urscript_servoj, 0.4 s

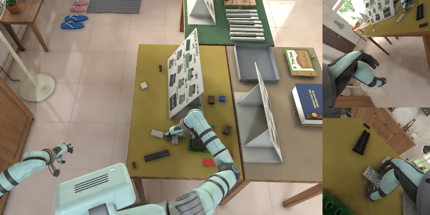R joints 33 55 -18 87 117 -94 -28, 486 -312 779, -10 -3 -99, 29 96 -6, 27, tips 13 12 91, 13 66 91, 5 37 62. L joints 52 80 -41 132 86 -69 52, 447 201 918, 0 0 -100, -82 57 0, 39, tips 12 -13 104, 18 -65 105, 3 -65 105. Torso joints 196. Base. Camera -40 -119 2014, 50 -11 -86, -22 -98 0
servoj([0.5727, 0.9620, -0.3101, 1.5243, 2.0400, -1.6456, -0.4809]) # right
rq_move(169) # right
set_thumb([0.013, 0.012, 0.091]) # right
set_index([0.013, 0.066, 0.091]) # right
set_middle([0.005, 0.037, 0.062]) # right
servoj([0.9127, 1.3962, -0.7098, 2.3007, 1.5043, -1.2112, 0.9030]) # left
rq_move(133) # left
set_thumb([0.012, -0.013, 0.104]) # left
set_index([0.018, -0.065, 0.105]) # left
set_middle([0.003, -0.065, 0.105]) # left
set_torso([0.196])
set_base([0.000, 0.000, 0.0000])

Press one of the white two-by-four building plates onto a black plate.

servoj([0.5717, 0.9611, -0.3110, 1.5231, 2.0373, -1.6452, -0.4813]) # right
rq_move(190) # right
set_thumb([0.014, 0.017, 0.091]) # right
set_index([0.013, 0.061, 0.092]) # right
servoj([0.9134, 1.3950, -0.7105, 2.2998, 1.5045, -1.2122, 0.9031]) # left
rq_move(131) # left
set_thumb([0.013, -0.013, 0.104]) # left
set_middle([0.003, -0.066, 0.105]) # left
set_base([0.000, 0.000, -0.0001])
